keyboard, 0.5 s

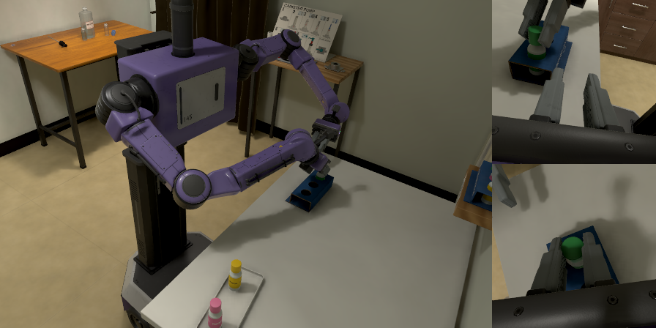R 304 712 1015, 53 71 47, 67 0 -74, 23. L 299 706 1136, -48 28 -83, -87 0 50, 26. Base. Camera 792, 4 57 82, 100 -7 0

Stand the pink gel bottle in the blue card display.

R> z14
